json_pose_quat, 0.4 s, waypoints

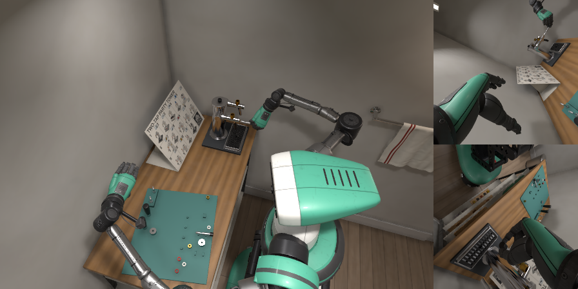R 284 -570 999, 48 -38 -79, 3 91 -42, 5, tips 15 32 124, 16 58 125, 7 45 62, -10 43 56, -22 42 51. L 642 30 1162, 42 -50 -76, 14 86 -49, 96, tips 15 12 123, 21 -106 124, 4 -106 125, -13 -107 122, -28 -104 102. Base. Camera 169 501 2084, 18 -62 -76, -95 -30 2
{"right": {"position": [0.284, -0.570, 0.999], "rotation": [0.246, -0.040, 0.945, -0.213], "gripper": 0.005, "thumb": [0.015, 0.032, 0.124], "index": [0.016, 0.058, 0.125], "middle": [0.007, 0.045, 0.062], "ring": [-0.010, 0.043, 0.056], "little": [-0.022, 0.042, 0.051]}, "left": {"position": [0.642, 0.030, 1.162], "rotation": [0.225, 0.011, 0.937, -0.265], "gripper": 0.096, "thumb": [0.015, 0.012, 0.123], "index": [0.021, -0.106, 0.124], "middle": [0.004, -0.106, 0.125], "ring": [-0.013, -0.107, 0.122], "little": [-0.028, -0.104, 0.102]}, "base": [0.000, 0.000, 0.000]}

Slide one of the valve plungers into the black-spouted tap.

{"right": {"position": [0.295, -0.570, 0.999], "rotation": [0.247, -0.040, 0.944, -0.214], "gripper": 0.000, "thumb": [0.016, 0.047, 0.119], "index": [0.018, 0.043, 0.120], "ring": [-0.010, 0.042, 0.056]}, "base": [0.000, 0.000, -0.001]}
